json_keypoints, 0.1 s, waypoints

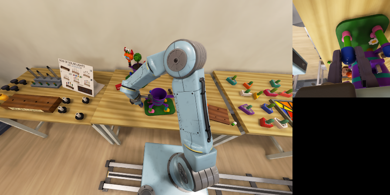R 397 264 130, 8 -30 -95, 97 23 1, 22. Base. Camera 16 192 693, 63 6 -78, 10 -100 0
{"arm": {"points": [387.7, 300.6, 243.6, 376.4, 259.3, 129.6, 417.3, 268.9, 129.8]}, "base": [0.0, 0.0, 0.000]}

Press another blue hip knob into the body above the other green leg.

{"arm": {"points": [398.6, 243.7, 250.9, 398.1, 202.4, 137.1, 428.2, 214.3, 137.2]}, "base": [0.0, -0.6, 0.000]}
